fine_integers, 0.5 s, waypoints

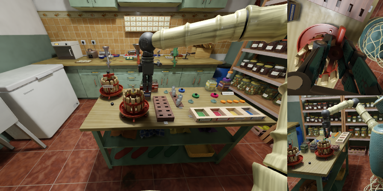R 641 -115 219, 0 0 -100, -100 6 0, 23. Base. Head -9 33. Camera 138 -15 488, 83 -13 -54, -16 -99 0
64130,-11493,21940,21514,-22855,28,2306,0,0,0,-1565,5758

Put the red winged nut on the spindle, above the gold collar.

66652,-3737,26963,26649,-16558,-20,1400,-1,2,-2,-1565,5758
